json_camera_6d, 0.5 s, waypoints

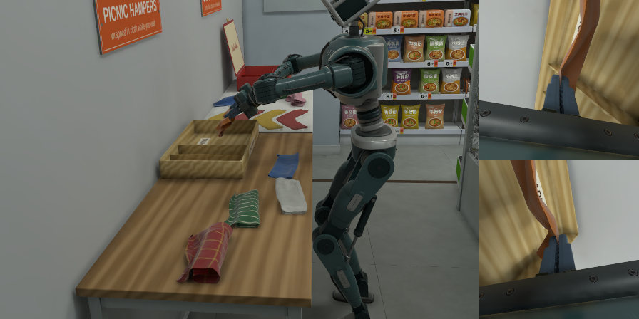R -30 -231 2282, -80 52 30, -58 -79 -19, 3. L -50 -180 2147, -80 51 32, 59 79 20, 2. Base. Camera 706, -4 -94 -34
{"right": {"position": [-0.030, -0.231, 2.282], "rotation": [-0.142, 0.330, -0.933, -0.584, -0.789, -0.190], "gripper": 0.003}, "left": {"position": [-0.050, -0.180, 2.147], "rotation": [0.151, -0.342, 0.927, 0.586, 0.786, 0.195], "gripper": 0.002}, "base": [0.000, 0.000, 0.000]}

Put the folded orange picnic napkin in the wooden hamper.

{"right": {"position": [-0.176, -0.205, 2.334], "rotation": [-0.137, 0.328, -0.935, -0.639, -0.750, -0.170], "gripper": 0.001}, "left": {"position": [-0.194, -0.156, 2.201], "rotation": [0.146, -0.342, 0.928, 0.632, 0.754, 0.178], "gripper": 0.000}, "base": [0.000, 0.000, 0.000]}
